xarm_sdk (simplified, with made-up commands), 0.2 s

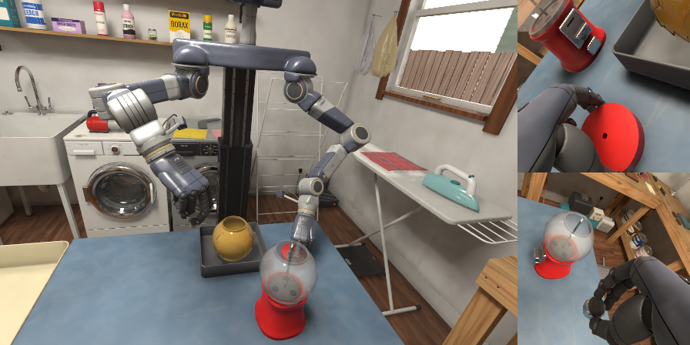R 644 -220 1134, 0 0 -100, 60 80 0, 18, tips 14 30 124, 24 66 125, 5 59 125, -10 43 56, -22 42 51. L 482 125 837, 0 0 -100, -88 47 0, 88, tips 15 5 124, 23 -98 125, 6 -98 125, -10 -40 66, -21 -39 60. Base. Camera 1120 -219 1468, -87 25 -43, 24 97 9
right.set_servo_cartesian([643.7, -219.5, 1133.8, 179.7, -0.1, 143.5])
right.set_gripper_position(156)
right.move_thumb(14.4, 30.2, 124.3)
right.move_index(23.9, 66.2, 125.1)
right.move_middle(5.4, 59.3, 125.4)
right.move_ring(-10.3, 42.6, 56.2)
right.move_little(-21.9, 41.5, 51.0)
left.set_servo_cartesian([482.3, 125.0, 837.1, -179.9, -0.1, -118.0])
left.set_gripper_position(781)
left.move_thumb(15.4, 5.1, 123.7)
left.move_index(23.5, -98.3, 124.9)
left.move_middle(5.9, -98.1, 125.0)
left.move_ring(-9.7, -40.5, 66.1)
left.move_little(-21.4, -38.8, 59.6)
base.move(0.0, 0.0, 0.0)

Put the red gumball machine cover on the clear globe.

right.set_servo_cartesian([643.6, -219.5, 1134.1, 179.8, -0.1, 143.5])
right.set_gripper_position(23)
right.move_thumb(17.2, 48.1, 119.0)
right.move_index(21.7, 51.8, 120.7)
right.move_middle(5.4, 55.4, 123.8)
right.move_ring(-10.6, 42.1, 55.8)
right.move_little(-21.3, 40.8, 51.2)
left.set_servo_cartesian([481.9, 125.0, 836.9, -179.9, -0.1, -118.1])
left.set_gripper_position(620)
left.move_thumb(15.4, -17.2, 124.8)
left.move_index(23.5, -88.1, 126.0)
left.move_middle(5.9, -90.1, 125.0)
left.move_ring(-9.7, -40.5, 63.1)
left.move_little(-20.4, -38.8, 56.6)
